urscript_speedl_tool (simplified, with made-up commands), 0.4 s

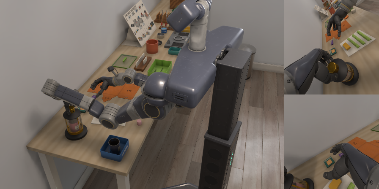R -302 928 1332, -72 61 -33, -41 0 91, 73, tips 14 3 124, 24 90 126, 6 91 126, -10 40 66, -21 39 60. L -403 911 1155, -1 100 0, -15 0 -99, 44, tips 15 -17 124, 21 -77 125, 4 -75 125, -12 -72 122, -27 -74 109. Base. Camera 1882, -2 59 81, 100 4 0

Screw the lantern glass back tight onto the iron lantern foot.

right: speedl(in_tool([0.000, 0.000, 0.000, 0.00, 0.00, 0.00]), a=5)
right: rq_move(62)
right: set_thumb([0.000, 0.000, 0.000])
right: set_index([0.000, 0.000, 0.000])
right: set_middle([0.000, 0.000, 0.000])
right: set_ring([0.000, 0.000, 0.000])
right: set_little([0.000, 0.000, 0.000])
left: speedl(in_tool([0.001, 0.000, 0.000, -0.01, 0.01, -2.03]), a=5)
left: rq_move(131)
left: set_thumb([0.000, 0.000, 0.000])
left: set_index([0.000, 0.000, 0.000])
left: set_middle([0.000, 0.000, 0.000])
left: set_ring([0.000, -0.004, 0.000])
left: set_little([0.000, -0.004, 0.000])
set_base([0.000, 0.000, 0.000])
